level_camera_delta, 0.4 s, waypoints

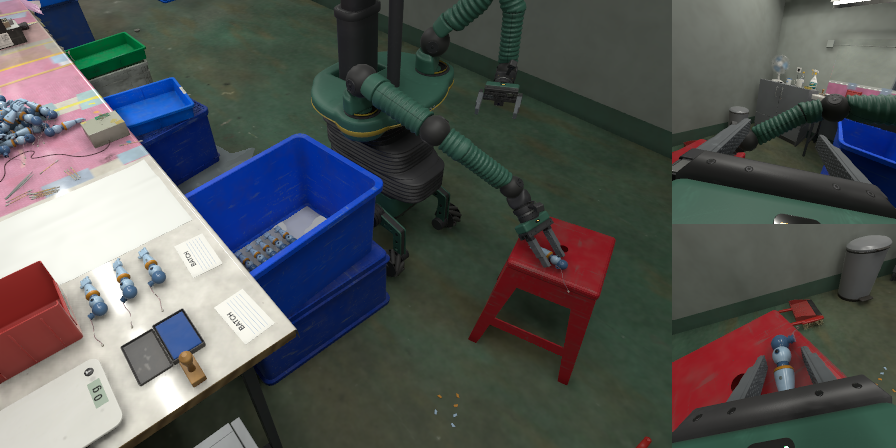R 628 1150 961, 45 60 -66, -83 0 -56, 58. L 487 851 1352, -36 7 -93, -93 3 37, 110. Base. Camera 1617, -4 71 71, 100 5 0

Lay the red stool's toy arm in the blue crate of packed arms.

R500500500500500500464 L500500500500500500500 B500500500
